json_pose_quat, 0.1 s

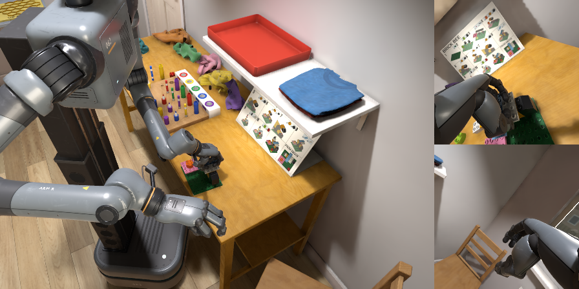R 418 -413 378, 47 -6 -88, 87 -15 47, 44, tips 17 16 124, 26 77 125, 6 77 125, -13 40 67. L 376 17 81, 0 -1 -100, -77 -64 0, 6, tips 17 -30 108, 25 -61 109, 6 -44 75, -13 -40 67. Base. Camera 465 -776 1045, -5 69 -72, 100 8 1
{"right": {"position": [0.418, -0.413, 0.378], "rotation": [0.179, 0.740, 0.627, 0.165], "gripper": 0.044, "thumb": [0.017, 0.016, 0.124], "index": [0.026, 0.077, 0.125], "middle": [0.006, 0.077, 0.125], "ring": [-0.013, 0.040, 0.067]}, "left": {"position": [0.376, 0.017, 0.081], "rotation": [0.002, 0.905, -0.425, 0.003], "gripper": 0.006, "thumb": [0.017, -0.030, 0.108], "index": [0.025, -0.061, 0.109], "middle": [0.006, -0.044, 0.075], "ring": [-0.013, -0.040, 0.067]}, "base": [0.000, 0.000, 0.000]}

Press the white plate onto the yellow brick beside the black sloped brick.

{"right": {"position": [0.419, -0.413, 0.378], "gripper": 0.045, "index": [0.027, 0.077, 0.125], "ring": [-0.013, 0.041, 0.066]}, "left": {"position": [0.376, 0.017, 0.070], "rotation": [0.002, 0.905, -0.425, 0.001], "gripper": 0.007, "thumb": [0.017, -0.031, 0.108], "index": [0.025, -0.063, 0.110]}}
